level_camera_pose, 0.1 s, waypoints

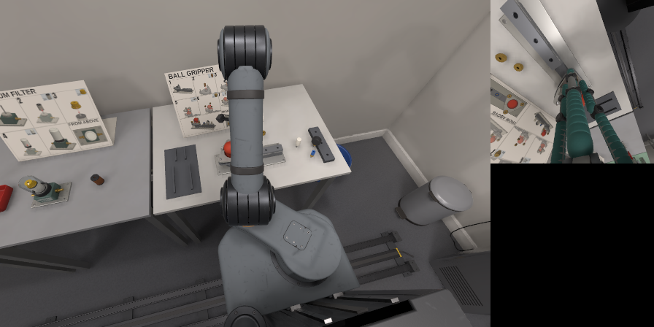R -5 722 502, 0 100 1, 39 1 -92, 30. Camera 844, 0 85 52, 100 0 0
R499681376500600501539501408030

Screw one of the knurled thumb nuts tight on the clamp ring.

R499681376500600501577501436030
